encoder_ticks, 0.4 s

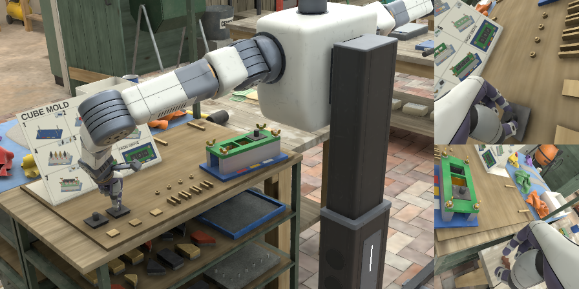R joints 41 100 -65 121 106 -31 -33, 389 -383 203, 0 0 -100, 75 67 0, 11, tips 15 29 125, 15 66 126, 7 44 74, -10 40 66, -21 39 60. L joints 53 79 -94 97 114 -19 -53, 437 393 41, 0 0 -100, -73 68 0, 5, tips 15 -31 124, 16 -59 125, 6 -44 72, -10 -40 64, -21 -39 57. Torso joints 815. Base. Camera -837 1092 861, 69 -59 -41, -67 -75 -4
2509,3190,1305,3423,3250,1693,1670,11,15,29,125,15,66,126,7,44,74,-10,40,66,-21,39,60,2647,2943,979,3146,3344,1827,1449,5,15,-31,124,16,-59,125,6,-44,72,-10,-40,64,-21,-39,57,815,0,0,2048

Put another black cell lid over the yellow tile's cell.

2509,3191,1304,3423,3252,1694,1668,11,15,28,125,15,65,126,7,44,73,-10,40,66,-21,39,60,2679,2970,978,3191,3277,1806,1529,0,16,-42,121,17,-49,122,6,-44,68,-10,-40,60,-20,-40,54,815,0,0,2048
